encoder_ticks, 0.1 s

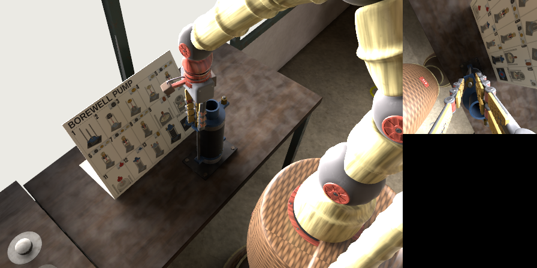R joints 8 -6 34 112 1 40 111, 444 -55 256, 0 0 -100, 87 -49 0, 28. Torso joints 252. Base. Camera 82 470 1060, 33 -49 -81, -84 -55 -1
2139,1976,2433,3327,2054,2501,3307,28,252,0,0,2048

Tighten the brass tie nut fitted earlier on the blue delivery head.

2139,1971,2427,3327,2054,2513,3307,28,252,0,0,2048
